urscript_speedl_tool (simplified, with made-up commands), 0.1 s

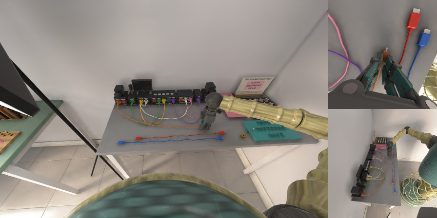R 276 620 455, 4 100 0, -5 0 -100, 11. Base. Camera 643, 0 71 71, 100 0 0

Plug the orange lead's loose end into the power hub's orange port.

speedl(in_tool([-0.011, -0.022, -0.116, 0.00, 0.00, 0.00]), a=5)
rq_move(254)
set_base([0.000, 0.000, 0.00])
